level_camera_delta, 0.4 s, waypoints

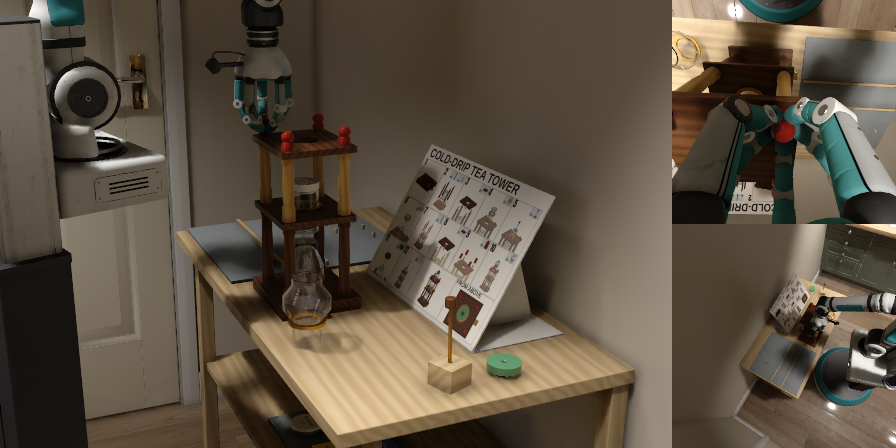R -136 374 1742, 0 100 0, 47 0 88, 13, tips 0 -15 144, 14 -5 144, 8 12 145, -9 12 145, -14 -5 145. Base. Camera 715, 0 31 95, 100 0 0

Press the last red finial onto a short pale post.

R499500500500500500487t500501500i499500500m500499500r500499500l501500500
